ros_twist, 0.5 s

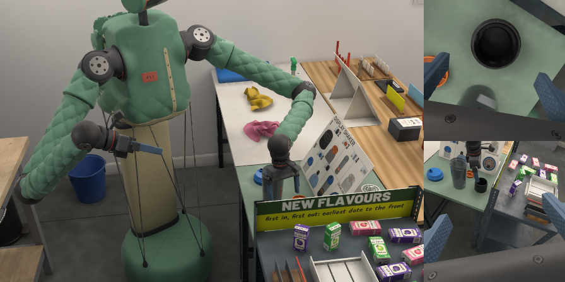R 689 -290 1290, 23 87 -44, 92 -5 39, 110. L 751 211 922, 22 -2 -97, -18 -98 -2, 104. Base. Camera 1849 -757 2074, -73 43 -53, 53 85 -4

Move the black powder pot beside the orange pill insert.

right_twist: {linear: {x: 0.000, y: 0.000, z: 0.000}, angular: {x: 0.00, y: 0.00, z: 0.00}}
right_gripper: {position: 0.110}
left_twist: {linear: {x: 0.014, y: -0.004, z: -0.056}, angular: {x: -0.02, y: 0.02, z: -0.04}}
left_gripper: {position: 0.104}
cmd_vel: {linear: {x: 0.000, y: 0.000}, angular: {z: 0.000}}
